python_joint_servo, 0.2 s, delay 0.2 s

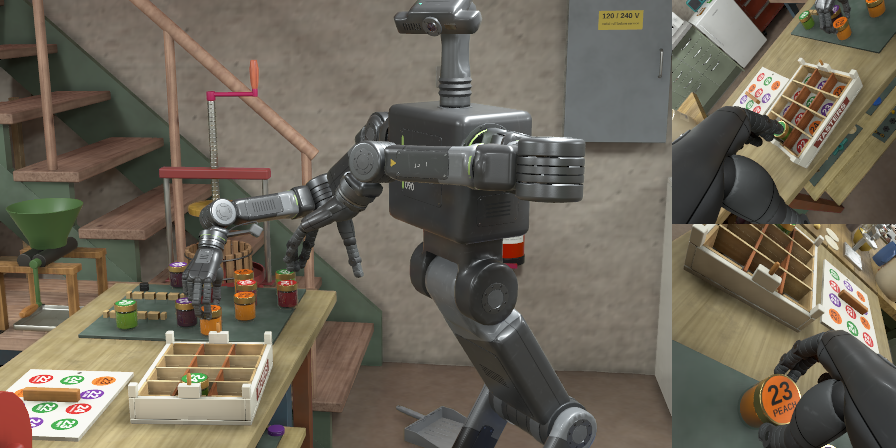R joints 4 56 -8 96 81 -62 -45, 402 -371 69, 0 0 -100, 66 75 0, 49, tips 15 12 124, 24 75 126, 6 76 126, -10 41 66, -21 39 59. L joints 109 65 -104 133 89 -51 15, 346 148 292, 0 0 -100, -57 82 0, 96, tips 15 12 123, 21 -106 124, 4 -106 125, -13 -107 122, -28 -104 102. Torso joints 375. Base. Camera 1011 1564 740, -42 -88 -23, -90 44 -2
right.servo_j([0.065, 0.983, -0.143, 1.680, 1.422, -1.083, -0.787])
right.gripper.move(0.049)
right.move_thumb(0.015, 0.012, 0.124)
right.move_index(0.024, 0.075, 0.126)
right.move_middle(0.006, 0.076, 0.126)
right.move_ring(-0.010, 0.041, 0.066)
right.move_little(-0.021, 0.039, 0.059)
left.servo_j([1.900, 1.133, -1.823, 2.316, 1.548, -0.882, 0.258])
left.gripper.move(0.096)
left.move_thumb(0.015, 0.012, 0.123)
left.move_index(0.021, -0.106, 0.124)
left.move_middle(0.004, -0.106, 0.125)
left.move_ring(-0.013, -0.107, 0.122)
left.move_little(-0.028, -0.104, 0.102)
torso.move(0.375)
base.move(0.000, 0.000, 0.000)

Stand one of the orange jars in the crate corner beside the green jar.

right.gripper.move(0.031)
right.move_thumb(0.017, 0.041, 0.119)
right.move_index(0.023, 0.064, 0.123)
right.move_middle(0.006, 0.064, 0.122)
right.move_ring(-0.010, 0.041, 0.063)
right.move_little(-0.021, 0.039, 0.056)
